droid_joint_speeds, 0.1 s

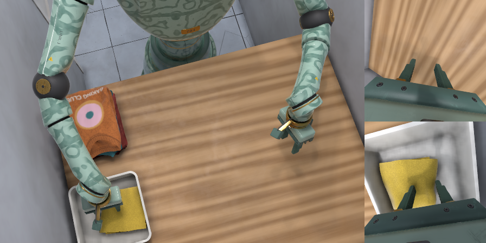R joints 63 38 -74 52 84 -68 35, 600 -394 43, 26 -6 -96, -1 -100 6, 51. L joints 42 25 -37 91 67 -109 -12, 558 200 129, 34 -5 -94, -93 -18 -33, 49. Torso joints 394. Base. Camera 703 -166 1302, -24 6 -97, 26 96 -1

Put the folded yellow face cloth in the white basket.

[0.06, 0.14, 0.02, 0.23, 0.05, -0.17, 0.12, 0.49, 0.00, 0.00, 0.00, 0.00, 0.00, 0.00, 0.00, 0.56, 0.000, 0.000, 0.000, 0.00]
